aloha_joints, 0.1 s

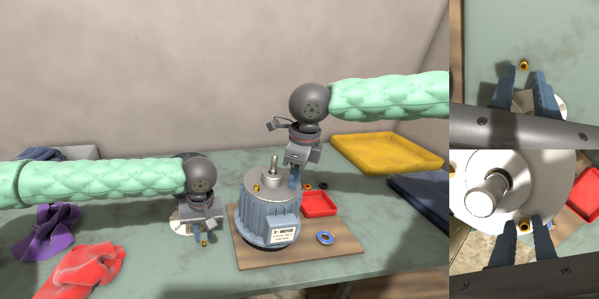R joints -27 108 33 137 104 -82 -162, 504 -368 209, 0 0 -100, 61 -79 0, 21. L joints 87 18 -96 117 84 -85 87, 555 -128 47, 0 0 -100, 22 98 0, 23. Torso joints 623. Camera 146 -37 567, 81 -31 -50, -36 -93 0
[1.526, 0.310, -1.673, 2.046, 1.475, -1.487, 1.520, 0.21, -0.471, 1.887, 0.583, 2.397, 1.815, -1.425, -2.826, 0.19, 0.623]

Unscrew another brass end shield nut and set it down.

[1.526, 0.310, -1.673, 2.046, 1.475, -1.487, 1.520, 0.21, -0.465, 1.891, 0.575, 2.397, 1.818, -1.421, -2.727, 0.19, 0.623]
